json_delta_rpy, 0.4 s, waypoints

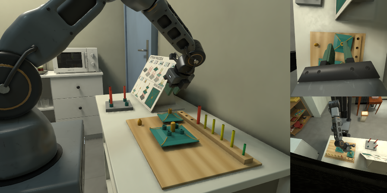R 530 266 148, -11 59 -80, 98 20 1, 26. Base. Camera 211 -394 320, 29 92 -27, 96 -30 0

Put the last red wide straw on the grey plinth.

{"arm": {"position": {"x": 73.7, "y": -81.2, "z": -29.1}, "rotation": {"roll": -0.1, "pitch": -0.1, "yaw": 0.0}}}
